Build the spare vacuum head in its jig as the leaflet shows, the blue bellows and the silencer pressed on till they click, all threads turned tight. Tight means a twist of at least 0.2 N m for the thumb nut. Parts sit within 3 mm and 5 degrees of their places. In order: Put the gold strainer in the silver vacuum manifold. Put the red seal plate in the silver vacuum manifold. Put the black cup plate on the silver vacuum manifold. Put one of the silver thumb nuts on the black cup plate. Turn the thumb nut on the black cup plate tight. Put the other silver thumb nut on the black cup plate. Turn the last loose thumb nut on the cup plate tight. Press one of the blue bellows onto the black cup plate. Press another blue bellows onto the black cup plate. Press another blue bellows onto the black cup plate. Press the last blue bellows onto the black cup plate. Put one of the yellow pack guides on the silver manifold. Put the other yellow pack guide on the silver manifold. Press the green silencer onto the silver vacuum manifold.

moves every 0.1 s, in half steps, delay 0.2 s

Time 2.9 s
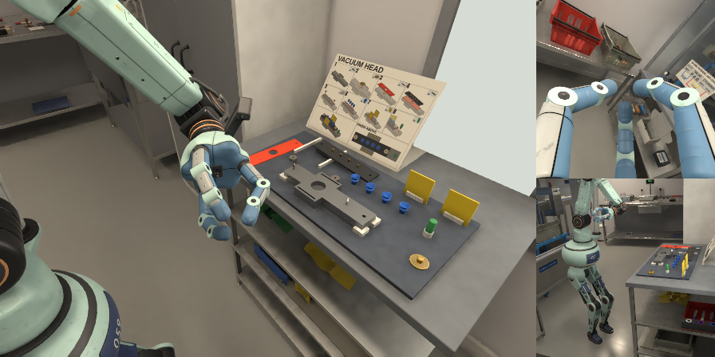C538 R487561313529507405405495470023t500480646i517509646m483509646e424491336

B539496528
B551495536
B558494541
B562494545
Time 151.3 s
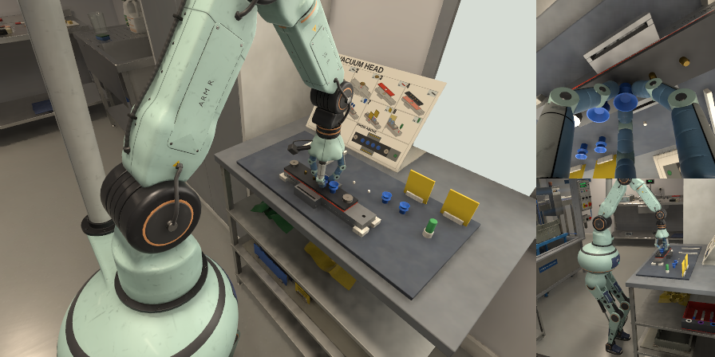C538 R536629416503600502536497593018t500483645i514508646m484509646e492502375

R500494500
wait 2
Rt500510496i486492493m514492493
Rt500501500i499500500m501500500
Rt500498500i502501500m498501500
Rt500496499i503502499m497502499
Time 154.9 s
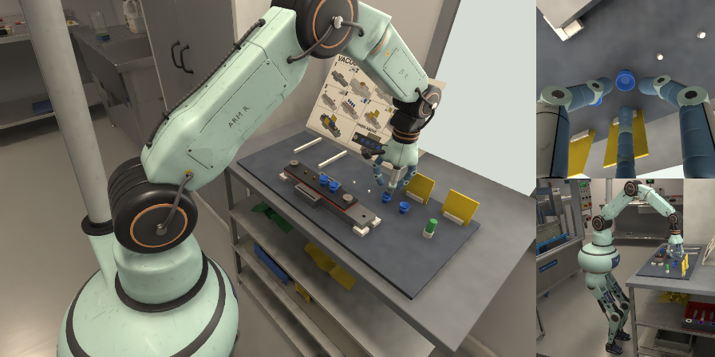C538 R581629409501600500536500593033t500475647i522513646m479512646e516520375

R500526500
R500518500
R500510500
R500504500
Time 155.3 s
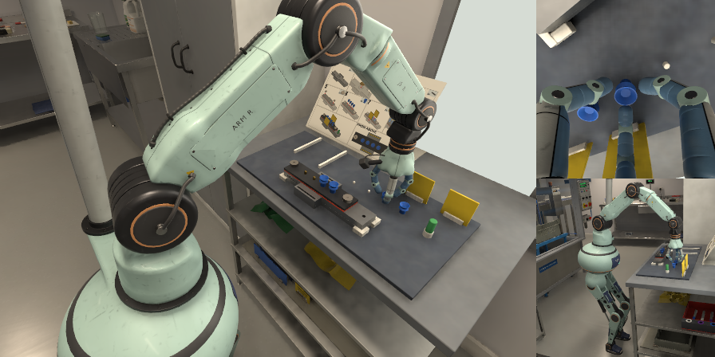C538 R580637409501600500536500593033t500475647i522513646m479512646e518523376

hold
Rt500505500i497498500m503498500
hold
Rt500505500i497498500m503498500
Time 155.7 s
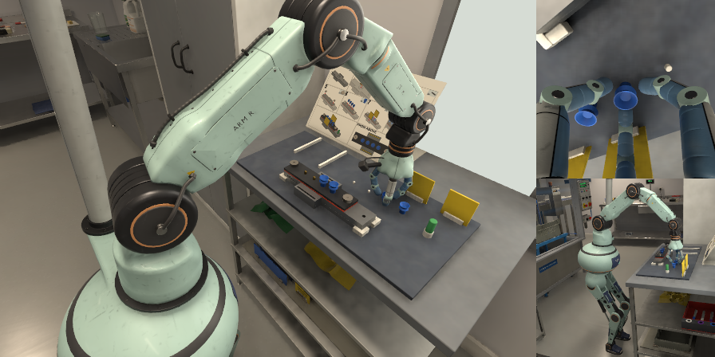C538 R580639409501600500536499593033t500475647i522513646m479512646e518524377

Rt500505500i496498500m504498500
Rt500505500i496498500
Rt500505500i496498500m504498500
Rt500504498i496497498m504497498
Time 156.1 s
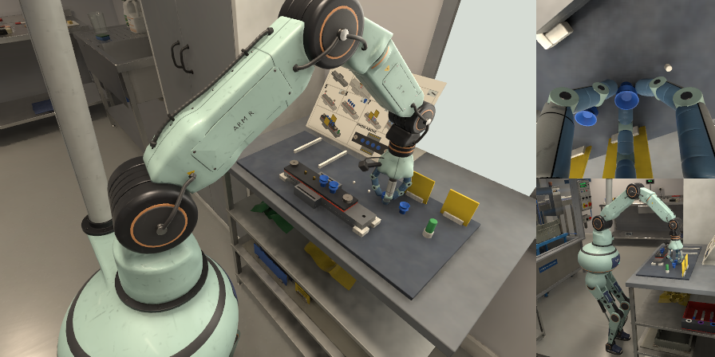C538 R580639409501600500536499593023t500482647i518511646m483510646e518524377

Rt500511494i486491492m514492492
Rt500519489i477486485m523486485
Rt500520488i475485483m525486483
hold
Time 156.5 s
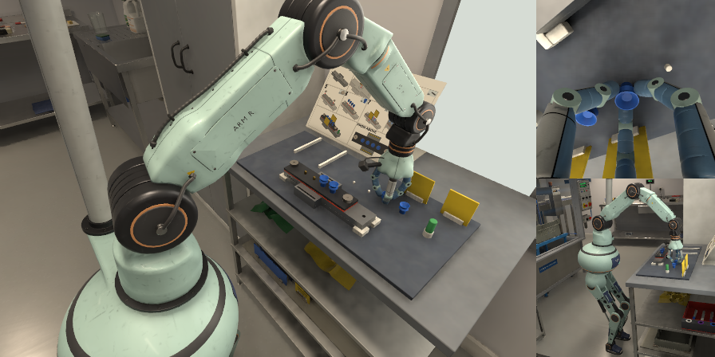C538 R580638409501600500536499593019t500484646i516509646m484509646e518524377

Rt500519489i476486484
hold
hold
R500494500
R500488500
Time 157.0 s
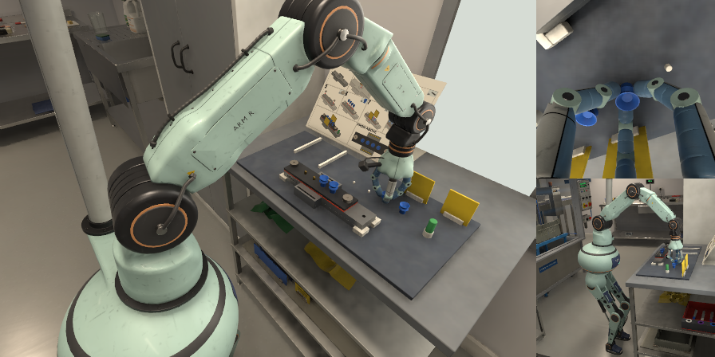C538 R580639409501600500536499593018t500485645i516509646m484509646e518524377

R500480500
R497474501
R481468505
R459464511
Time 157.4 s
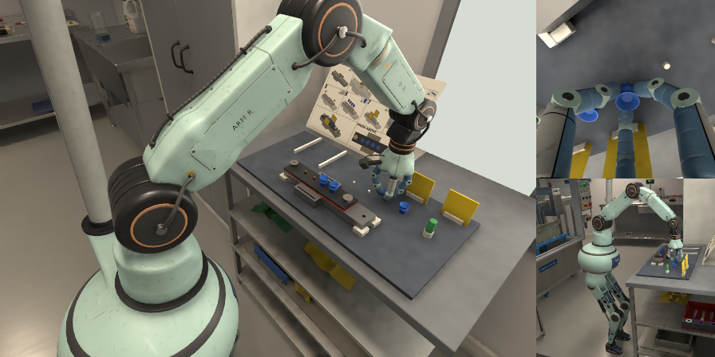C538 R580636409501600500536499593018t500485645i516509646m484509646e518523376

R435458518
R419456521502500501500
R411458523
R408462524
